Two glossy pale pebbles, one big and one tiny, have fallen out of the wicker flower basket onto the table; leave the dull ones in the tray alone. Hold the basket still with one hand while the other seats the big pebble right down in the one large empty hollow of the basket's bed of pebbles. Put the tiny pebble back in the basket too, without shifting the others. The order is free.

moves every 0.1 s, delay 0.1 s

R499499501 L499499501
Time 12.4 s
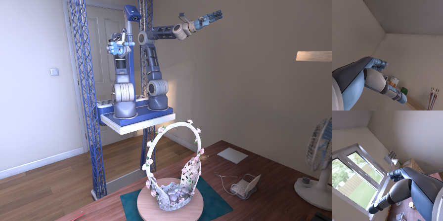C518 R454495456568494427428508431081t513490603i518589604m503590605r489590602e417485584 L560457520540494409417540461081t513510603i518411604m503411605r489410602e463479610

Lm500501500
Li498500500m500516499r500509501
Li496500500m500537488r500536496
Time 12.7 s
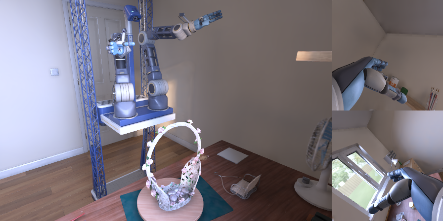C518 R454495456568494427428508431081t513490603i518589604m503590605r489590602e417485584 L559457520540494408417540461081t513510603i518411604m503412605r489410602e463479610

Li496500500m501547468r502553473
Li497500500m502535463r502543457
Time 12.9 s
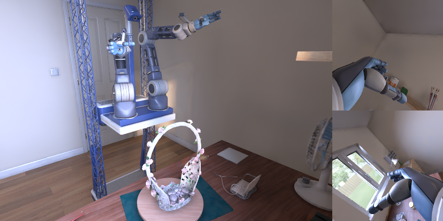C518 R454495456568494427428508431081t513490603i518589604m503590605r489590602e417485584 L559457520540494408417540461073t513510603i515411604m503439599r489435601e463479610

Lm501515473r502520463
Lr501504481
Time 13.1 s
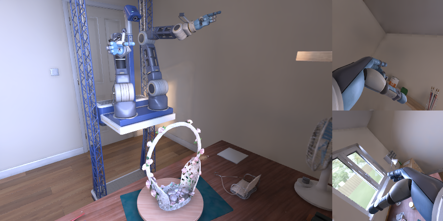C518 R454495456568494427428508431081t513490603i518589604m503590605r489590602e417485584 L559457520540494408417540461061t513510603i513411604m505462572r491466569e463479610

Lm500501495
Lm500500496r500500496
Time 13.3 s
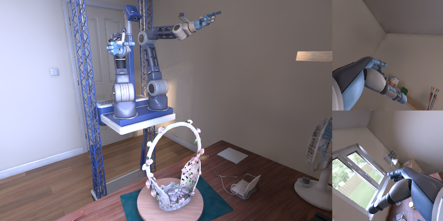C518 R454494456568494427428508431081t513490603i518589604m503590605r489590602e417485584 L559457520540494408417540461061t513511603i513411604m505463566r492467559e463479610

Lr500499497
Ri501500500r500491501
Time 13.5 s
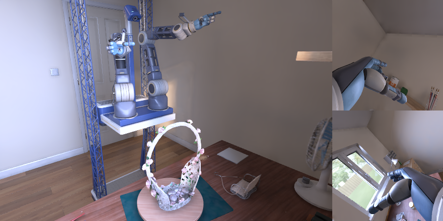C518 R454495456568494427428508431081t513490603i518589604m503590605r489590602e417485584 L559457520540494408417540461061t513511603i513411604m505463563r492467557e463479610

Rm501500500r500464495
Ri502500500m502500500r502447473
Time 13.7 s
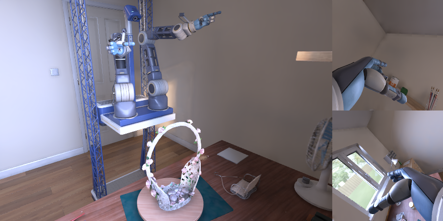C518 R454495456568494427428508431081t513490603i518589604m503590605r489584603e417485584 L559457520540494408417540461061t513511603i513411604m505463562r492466556e463479610

Rr502457456
Rr502481464
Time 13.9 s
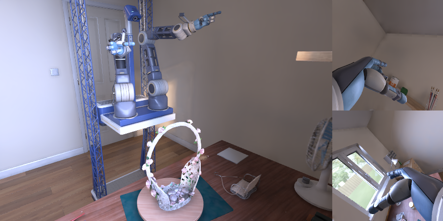C518 R454495456568494427428508431081t513490603i519589604m505590605r490543587e417485584 L559457520540494408417540461061t513511603i513411604m505463562r492466556e463479610

Rr501496482
Rr500499494
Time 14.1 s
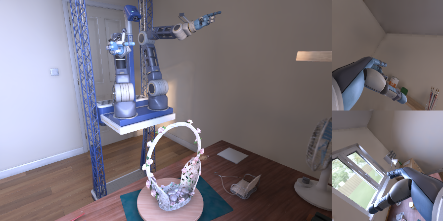C518 R454495456568494427428508431081t513490603i520589604m505590605r491533561e417485584 L559457520540494408417540461061t513511603i513411604m505463562r492466556e463479610

Rt500501500i500499500m500499500r500500495 Lt500499500i500501500
R501505495500498501500t500512501i500485501m500488500 L501506498501502498500t500492501i500509500
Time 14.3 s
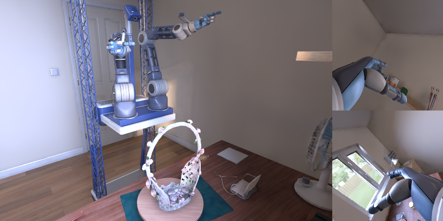C518 R454495456568494427428508431081t513489603i520589604m505590605r492533558e417485584 L559457520540494408417540461061t513511603i513411604m505463562r492466556e463479610

R505514486500494503500t500512501r500501498 L503516493503504495500t500488496i500514493
R509524476501490505500t500514501i500488500m500488500 L505527487504507492500t500486490i500515487
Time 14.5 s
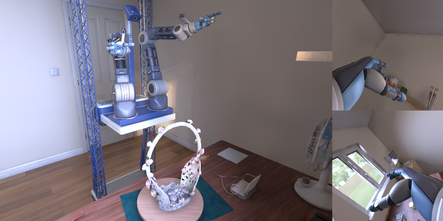C518 R455496454570495429429507430073t513496604i520580606m505583605r491533556e416484582 L560459519538495408417542463053t513506604i513418604m505463562r492466556e465479611

R511532468501487506500t500512500i500489500m500488500 L505534483506509489500t500487487i500511488
R513536465501486507500t500513500i500489500m500488500 L503537481507511488500t500490490i500510493
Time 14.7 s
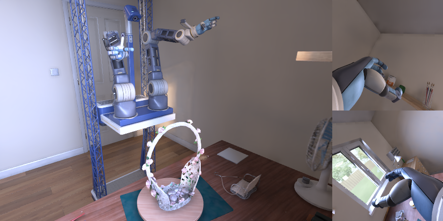C518 R457502448576498435435505424058t513504605i520573605m505576605r491534556e410481573 L561465516533495406418549469037t513496598i513429595m505463562r492466556e470478613

R513537466501486507500t500506500i500495500m500490500 L500534482507511488500t501489495i501510498
R511536469500486507500t500504500i500497500m500495500e515489445 L498531484507510488500t501490498i501505500
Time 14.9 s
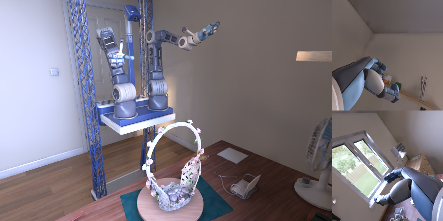C518 R460510441582503443443502418043t513511605i520566605m505568605r491534556e406478559 L561473512525498403421557479028t513489592i513435591m505463562r492466556e477477613

R509535472500487506500t500501500m500499500e539487452 L497528487506510489500t500495499i500505500
R508534475501488506500i500498500m500499500e563488455 L496526489506509490500i500503500
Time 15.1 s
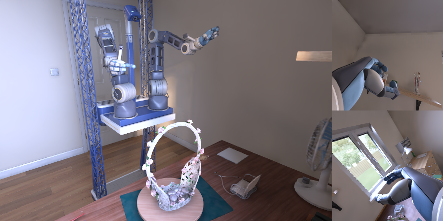C518 R463518435587507452452500412040t513513605i520565605m505565605r491534556e408476547 L561480508518501402425565487020t514483591i514439591m505463562r492466556e482476610

R507530478501488506500t500505499i500497499m500496499e580494455 L495524490505508490500
R506528481501489506500t500502500i500499500m500499500 L495522491505508491500t500499500
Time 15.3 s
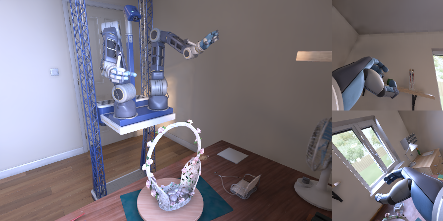C518 R465525430591511460460498409039t513513605i520564605m505565605r491534556e421473538 L560485506511504401429571495018t513482590i514441591m505463562r492466556e485475606

R504529482501489505500e565513451 L495521492505508492500t500501500i500501500
R505533479501488506500e553522443 L494524492505508491500t501497500i501504499m500500499r500500498
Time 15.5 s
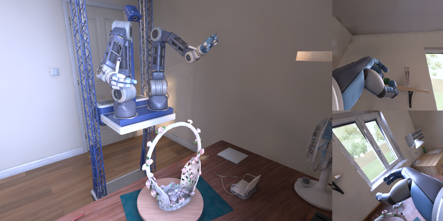C518 R467531426593515467467497406035t513515604i520563605m505563605r491534556e439474528 L559490504506507400434575502017t513482590i514441591m505463562r492466556e487474602

R504541474501486507500 L492530491506509488500t500499500i500502500m501500500r500500499
R504546473501484508500 L491535491507511487500t501495499i501504499m500500499r500500498
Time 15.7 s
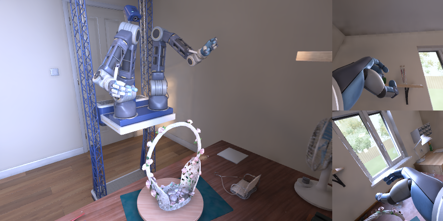C518 R468539421595520476477497403036t513515605i520563605m505564605r491534556e450478517 L557496502500511401440579509015t514481590i515443591m505463562r492466555e489474596

R503548473501483508500 L491537492508512487500t500499500i499498500m500500501r500500501
R501548475501483508500e513545439 L490537494508512487500i499497501r500500501
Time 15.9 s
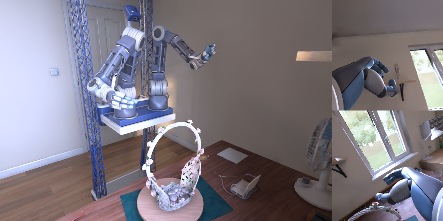C518 R469549415596526488489496401036t513515605i520563605m505564605r491534556e458486502 L555504499493517402449584518013t514479590i515445591m505463561r492466554e491473587

R499549476501483508500e507547445 L490537495507511487500
R497547477501484508500e500547451 L491538496507511487500
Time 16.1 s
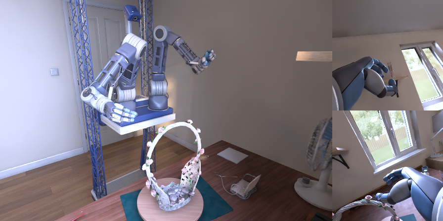C518 R469560410595532501502497400036t513515605i520563605m505564605r491534556e461496489 L553513498487524404459587527014t514479590i514442591m505463562r492466555e493474577

R495545478501485507500e495545458 L491539497507512487500
R495537483501487506500e494538468 L491540499507512487500
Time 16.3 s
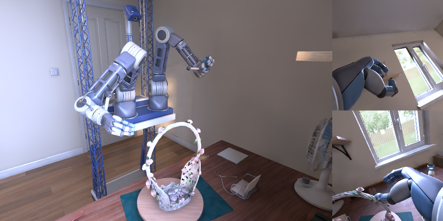C518 R468571405592537512514498401036t513515605i520563605m505564605r491534556e461506478 L551521497482530406470589535015t514480590i514441592m505463562r492466556e497475567

R496526488500491505500 L492541500507511487500e522516465
R498514494500495503500 L493542502508511487500e526514477
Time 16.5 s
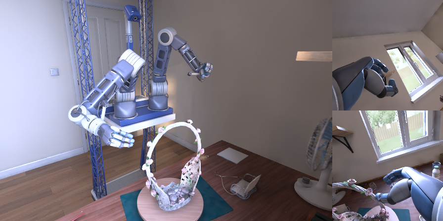C518 R467578402589541521523500403036t513515605i520563605m505564605r491534556e460514470 L549531497477537410482589541015t514480590i514441592m505463562r492466556e501479557

R499505498 L493542503508512487500e529513487
L494543505507512487500e530513492
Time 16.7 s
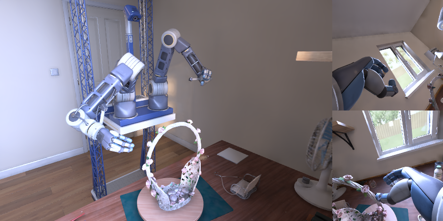C518 R467581401588542524526500403036t513515605i520563605m505564605r491534556e459518468 L548540497474545414494588548015t514480590i514441592m505463562r492466556e506482552

L496543506507512487500e530513496
L497544507508511487500e530513499
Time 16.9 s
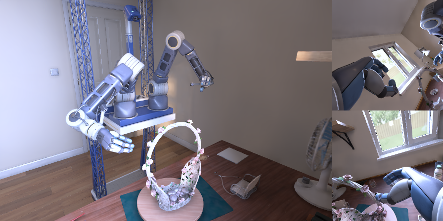C518 R467581401588542524526500403036t513515605i520563605m505564605r491534556e459518468 L547550498471551419506585552015t514480590i514441592m505463562r492466556e513484550

L498544508508511487500e527514495
L499544510508511487500
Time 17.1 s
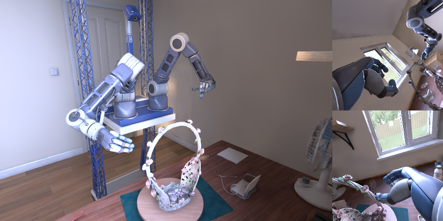C518 R467581401588542523526500403036t513515605i520563605m505564605r491534556e459518468 L546559500470559425519581556015t514480590i514441592m505463562r492466556e519487550

L500545511508512487500
L501545512507512487500
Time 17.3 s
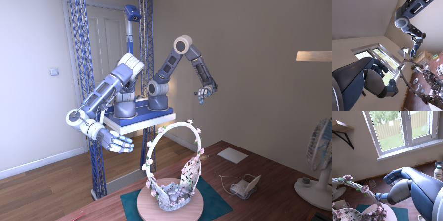C518 R467581401588542523526500403036t513515605i520563605m505564605r491534556e459518468 L546569502470566431531575558015t514480590i514441592m505463562r492466556e524491548

L503544513507511487500
L505544514508511487500
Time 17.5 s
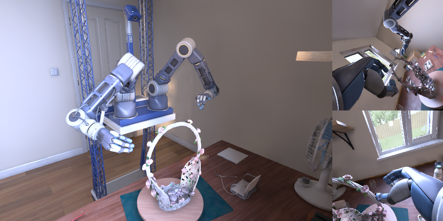C518 R467581401588542523526500403036t513515605i520563605m505564605r491534556e459518468 L546579504471572437543569558015t514480590i514441592m505463562r492466556e528495544

L507544514508511487500
L508544515508511487500e513524483
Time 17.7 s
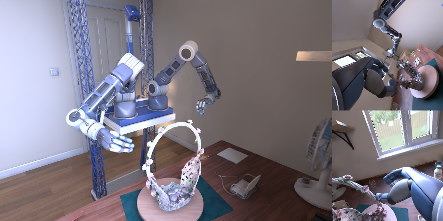C518 R467581401588542523526500403036t513515605i520563605m505564605r491534556e459518468 L548589507473578444554561558015t514480590i514441592m505463562r492466556e532500541

L509543517508511486500e512525483
L511543517507512487500e511525484
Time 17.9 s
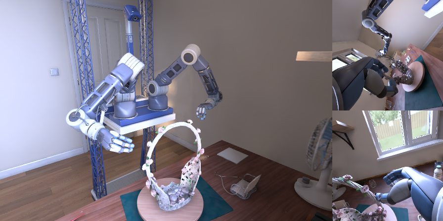C518 R467581401588542523526500403036t513515605i520563605m505564605r491534556e459518468 L550599511476584450564552557015t514480590i514441592m505463562r492466556e535505538

L513542518507512487500
L515542518508511487500
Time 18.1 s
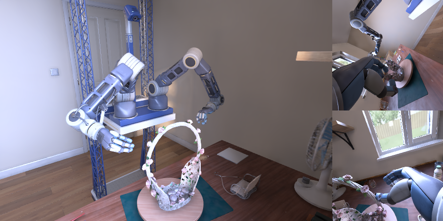C518 R467581401588542523526500403036t513515605i520563605m505564605r491534556e459518468 L553608515480588457574542553015t514480590i514441592m505463562r492466556e538510534

L516540518508511486500
L518539519507511486500
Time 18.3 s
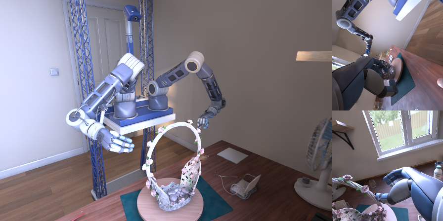C518 R467581401588542523526500403036t513515605i520563605m505564605r491534556e459518468 L556618519486592464581532549015t514480590i514441592m505463562r492466556e540516532

L520538520507511487500
L520537519507511487500e507527488
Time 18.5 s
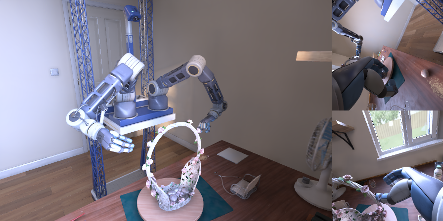C518 R467581401588542523526500403036t513515605i520563605m505564605r491534556e459518468 L560626523492595469588521543015t514480590i514441592m505463562r492466556e542521530

L519536518507510488500
L516529515506508490500
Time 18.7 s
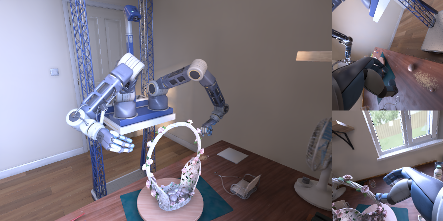C518 R467581401588542523526500403036t513515605i520563605m505564605r491534556e459518468 L565634527498597474593511536015t514480590i514441592m505463562r492466556e544527528

L511520511504506493500
L505511506503504495500
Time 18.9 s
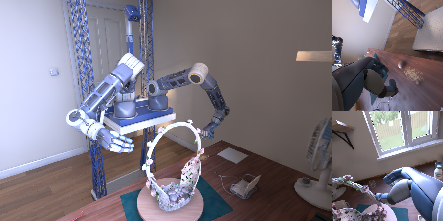C518 R467581401588542523526500403036t513515605i520563605m505564605r491534556e459518468 L568640530503598478595504531015t514480590i514441592m505463562r492466556e545532526

L502504503
hold
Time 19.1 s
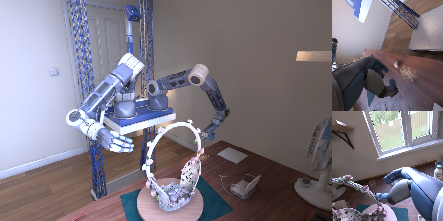C518 R467581401588542523526500403036t513515605i520563605m505564605r491534556e459518468 L569642531506598480596500529015t514480590i514441592m505463562r492466556e546533525

hold
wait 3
R499498501 L499499501
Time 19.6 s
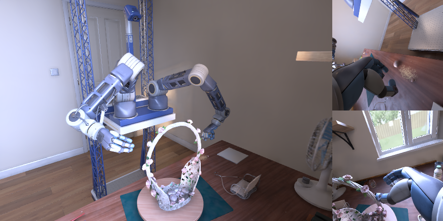C518 R467581401588542523526500403036t513515605i520563605m505564605r491534556e459518468 L569642531506598480596500529015t514480590i514441592m505463562r492466556e546533525

hold
hold
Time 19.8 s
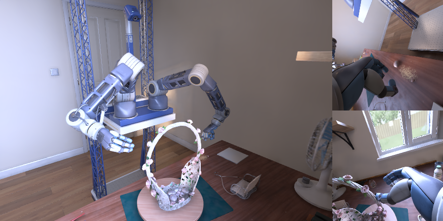C518 R467581401588542523526500403036t513515605i520563605m505564605r491534556e459518468 L569642531506598480596500529015t514480590i514441592m505463562r492466556e545533525

L499500501
L501508499502501501500
L502518497504502503500
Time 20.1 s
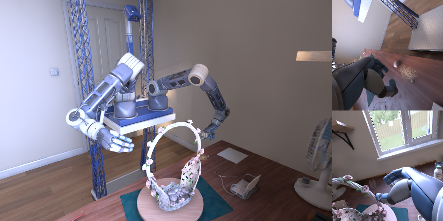C518 R467581401588542523526500403036t513515605i520563605m505564605r491534556e459518468 L569642531506598480596500529015t514480590i514441592m505463562r492466556e545533525

L503526495506503504500
L504531494508503505500
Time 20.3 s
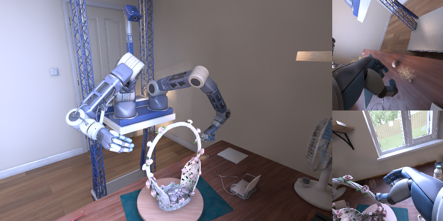C518 R467581401588542523526500403036t513515605i520563605m505564605r491534556e459518468 L570646530504598483596501528015t514480590i514441592m505463562r492466556e546537524

L505533493509503505500
L504530494508503504500
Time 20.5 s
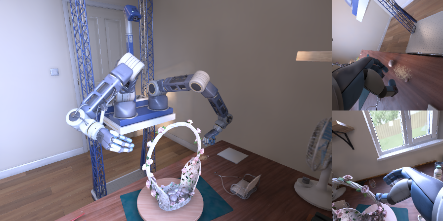C518 R467581401588542523526500403036t513515605i520563605m505564605r491534556e459518468 L571653529500599489597503526015t514480590i514441592m505463562r492466556e547545523

L503523496505502503500
L502515497503501502500
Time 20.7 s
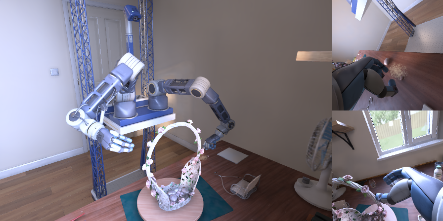C518 R467581401588542523526500403036t513515605i520563605m505564605r491534556e459518468 L572660528496600495597505524015t514480590i514441592m505463562r492466556e548553522

L501507499502500501500
hold
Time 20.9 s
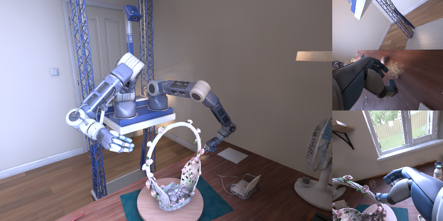C518 R467581401588542523526500403036t513515605i520563605m505564605r491534556e459518468 L572663527494600498597506523015t514480590i514441592m505463562r492466556e549557522

hold
hold
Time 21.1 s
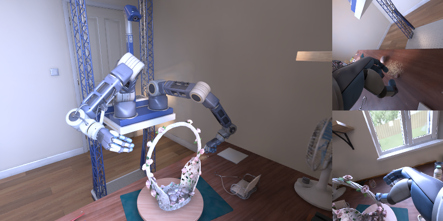C518 R467581401588542523526500403036t513515605i520563605m505564605r491534556e459518468 L572664527494600499597506523015t514480590i514441592m505463562r492466556e549558521

L498506502500498500500
L496513503500495500500
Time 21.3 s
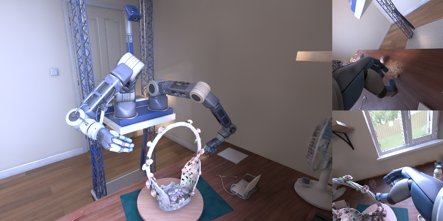C518 R467581401588542523526500403036t513515605i520563605m505564605r491534556e459518468 L572664527494600499597506523015t514480590i514441592m505463562r492466556e549558521

L496517503500493500500
L496515502499493500500
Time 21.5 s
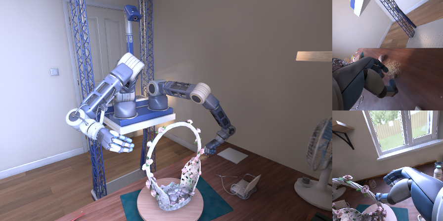C518 R467581401588542523526500403036t513515605i520563605m505564605r491534556e459518468 L571668528494600498596506528015t514480590i514441592m505463562r492466556e549560522

L496513501
L496510499500498499500
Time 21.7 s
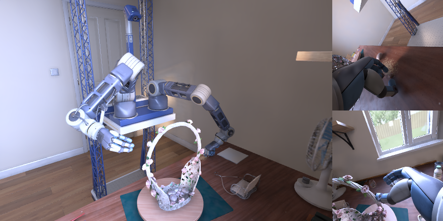C518 R467581401588542523526500403036t513515605i520563605m505564605r491534556e459518468 L571671528494600498594507532015t514480590i514441592m505463562r492466556e550562523

L496508498
L495509497500500500500
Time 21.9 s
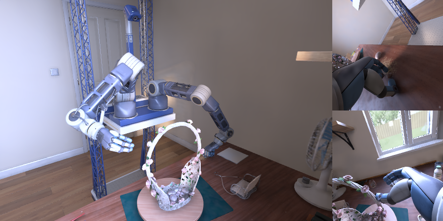C518 R467581401588542523526500403036t513515605i520563605m505564605r491534556e459518468 L570672528495600498594506533014t514479589i514441591m505463562r492466556e551563523

Lt500501502
L496508498i500499501
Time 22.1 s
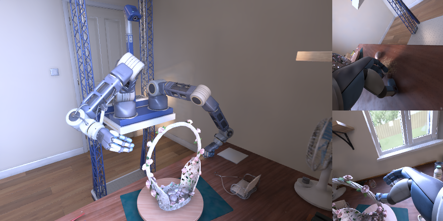C518 R467581401588542523526500403036t513515605i520563605m505564605r491534556e459518468 L570673527495600498594505533013t514479588i514442590m505463562r492466556e550563523

hold
Lt500502504
L497507499i499498502
L498503501500504501500t499503504i499497502
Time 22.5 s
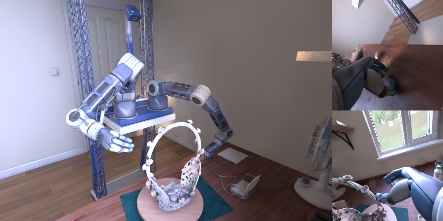C518 R467581401588542523526500403036t513515605i520563605m505564605r491534556e459518468 L570673527495600498594505533013t515479588i515443590m505463562r492466556e550563523

L500500503500507501500t499503504i499497502
L500500503t498503504i499497502
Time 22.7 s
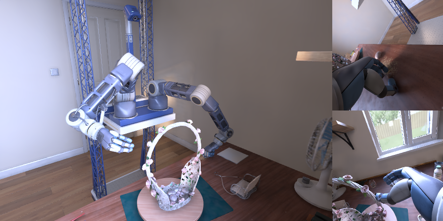C518 R467581401588542523526500403036t513515605i520563605m505564605r491534556e459518468 L570672527495600498595505532013t515479589i514442591m505463562r492466556e550563522

L500500502500502501500t499504504
Lt499505503
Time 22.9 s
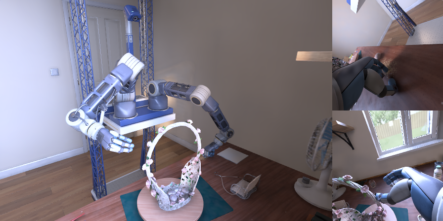C518 R467581401588542523526500403036t513515605i520563605m505564605r491534556e459518468 L570672528495600498596505528014t514478590i514440592m505463562r492466556e550563522

Li500501500
Li500502499
